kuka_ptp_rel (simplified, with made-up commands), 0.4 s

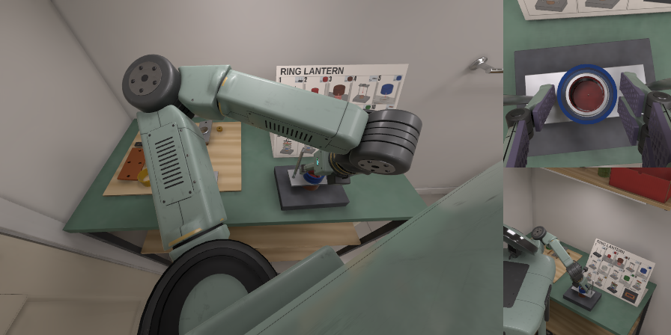R joints -1 112 68 140 85 98 -112, 393 -326 103, 42 -22 -88, -48 -88 0, 64. Torso joints 618. Base. Head -27 52. Camera 223 -34 481, 55 -28 -79, -45 -89 0

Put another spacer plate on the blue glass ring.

PTP_REL {A1 -0.90, A2 2.38, A3 -8.03, A4 -5.24, A5 -6.57, A6 4.02, A7 4.47}
SET_torso({t1 1.2})
